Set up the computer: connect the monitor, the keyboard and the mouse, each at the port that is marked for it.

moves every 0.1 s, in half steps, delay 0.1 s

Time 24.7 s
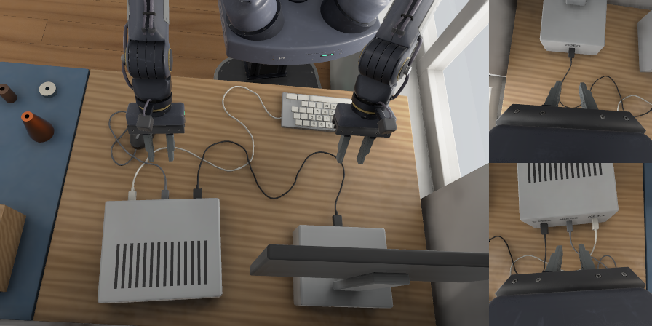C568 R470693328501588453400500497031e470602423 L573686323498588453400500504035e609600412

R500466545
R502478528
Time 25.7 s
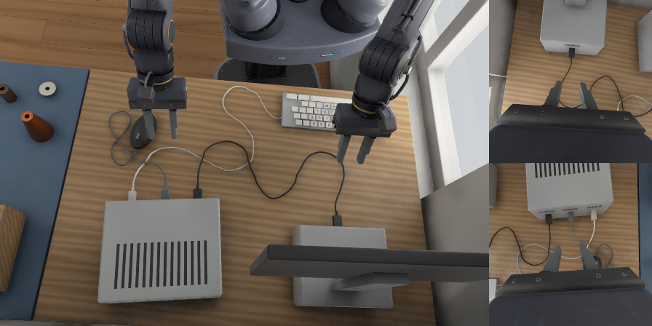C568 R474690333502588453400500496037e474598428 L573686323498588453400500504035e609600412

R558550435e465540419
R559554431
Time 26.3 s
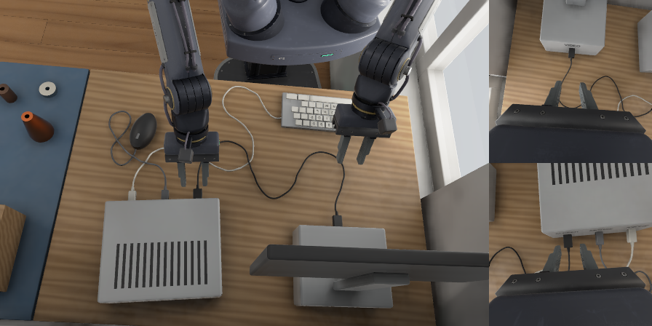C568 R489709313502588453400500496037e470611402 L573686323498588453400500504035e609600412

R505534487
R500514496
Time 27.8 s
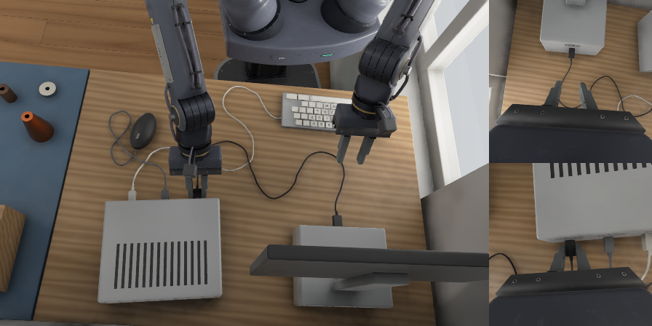C568 R489714311502589454400500497020e470614398 L573686323498588453400500504035e609600412

R503498486
R502498483
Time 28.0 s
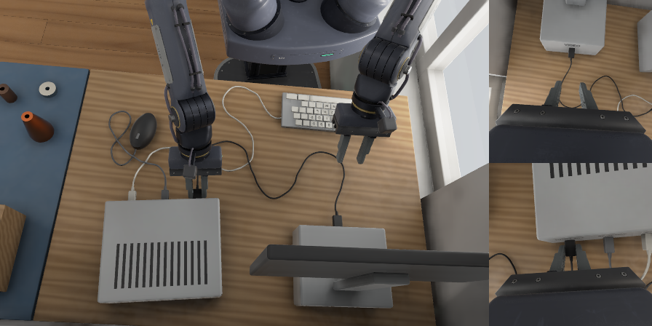C568 R489714311502589455400500497020e470614397 L573686323498588453400500504035e609600412

R502498483
hold
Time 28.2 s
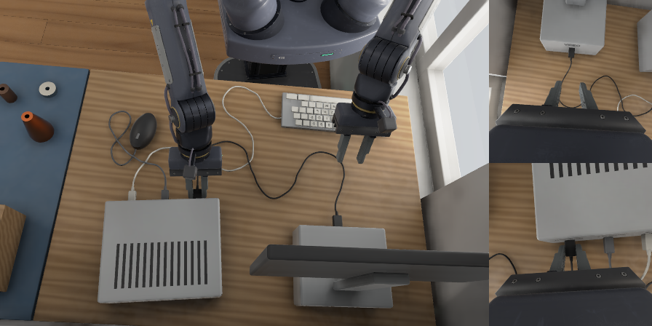C568 R489714311502589455400500497020e470615397 L573686323498588453400500504035e609600412

hold
R500498496
R502498505
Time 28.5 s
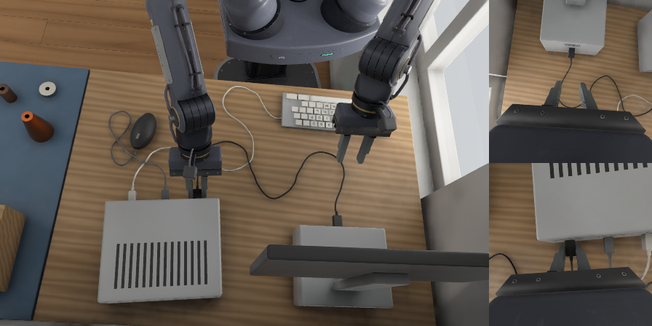C568 R489714311502589454400500497020e470614397 L573686323498588453400500504035e609600412

R501498507
hold
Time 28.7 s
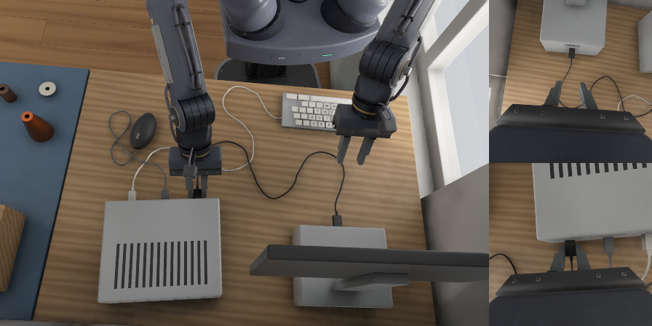C568 R489714311502588453400500497020e471614398 L573686322498588453400500504035e609600412

hold
R503496504500498500515
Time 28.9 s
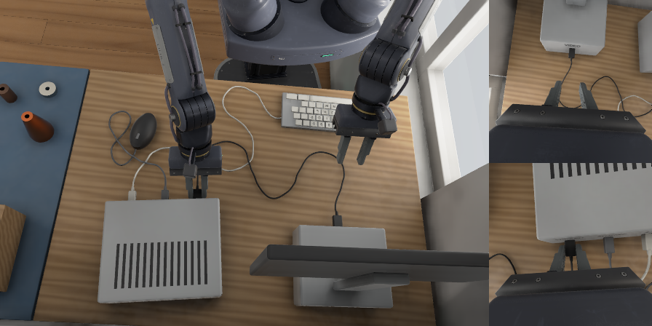C568 R489714311502588453400500497020e471614398 L573686323498588453400500504035e609600412

R502496501
hold
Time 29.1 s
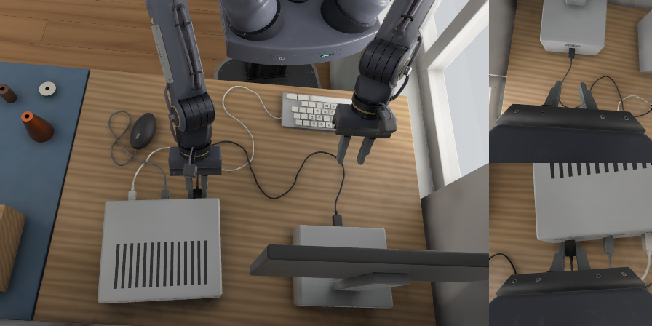C568 R489714311502588453400500496020e470614398 L573686323498588453400500504035e609600412

R502496501
hold
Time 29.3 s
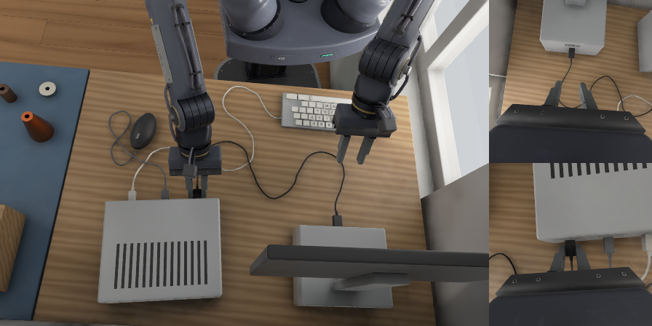C568 R489713311502588453400500496034e470614398 L573686323498588453400500504035e609600412

hold
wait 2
R502472514
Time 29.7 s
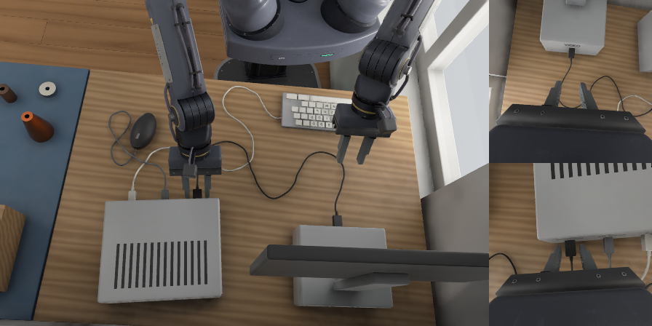C568 R489713311502588453400500496035e470614398 L573686323498588453400500504035e609600412

R502444528
R500430549
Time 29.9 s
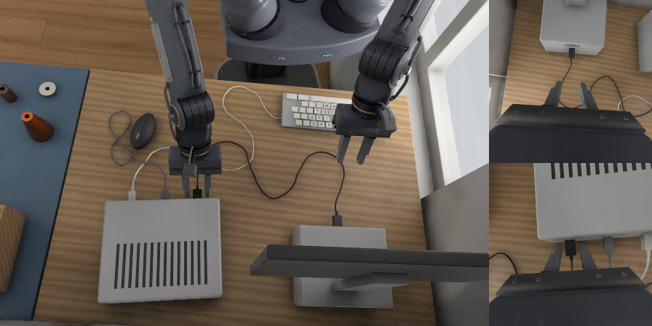C568 R489710312502588453400500496035e471610403 L573686323498588453400500504035e609600412

R499432564
R499434573
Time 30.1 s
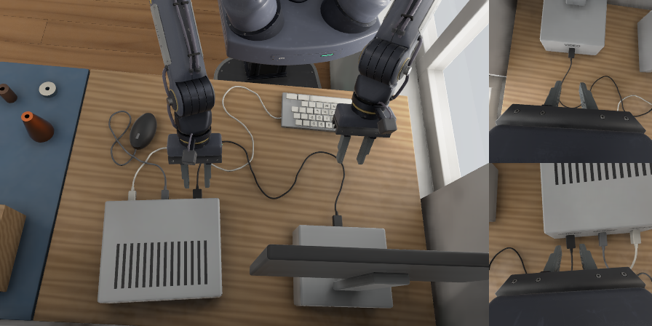C568 R489702318502588453400500496035e472605411 L573686323498588453400500504035e609600412

R499440573
R499446569
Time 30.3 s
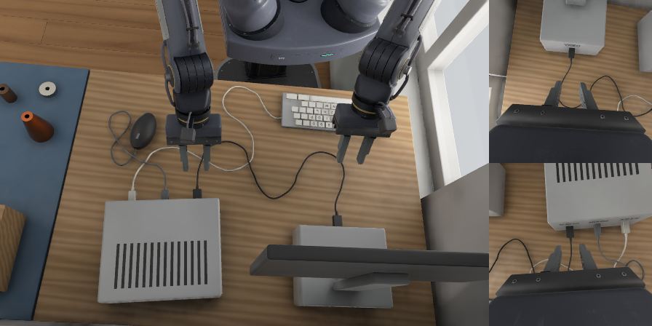C568 R489697324502588453400500496035e473603416 L573686323498588453400500504035e609600412

R500456558
R501468543
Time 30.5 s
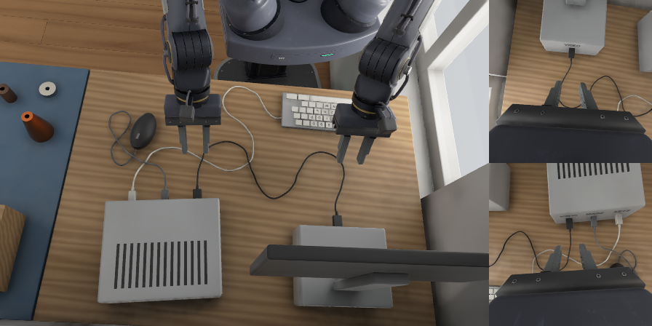C568 R489690333502588453400500496035e477597429 L573686323498588453400500504035e609600412

R502478528
R502488514
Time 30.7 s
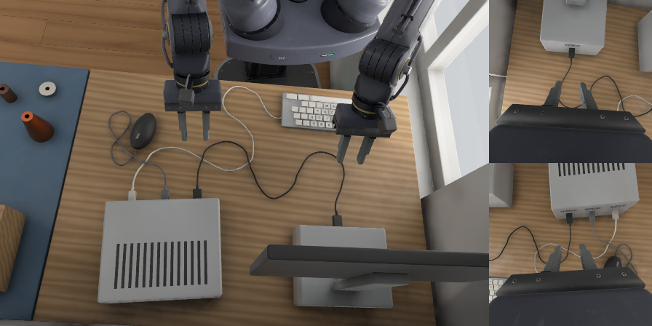C568 R488687336502588453400500496035e479596431 L573686323498588453400500504035e609600412

R501496507
hold
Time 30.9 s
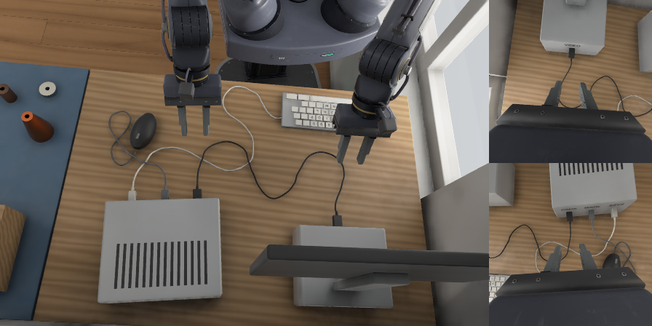C568 R489686338502588453400500496035e480595433 L573686323498588453400500504035e609600412

hold
hold
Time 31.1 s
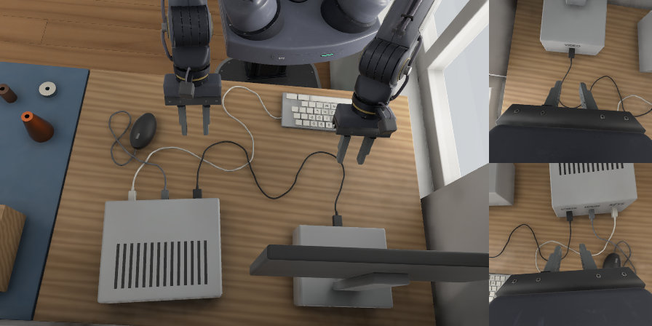C568 R488686338502588453400500496035e480595433 L573686323498588453400500504035e609600412

hold
hold
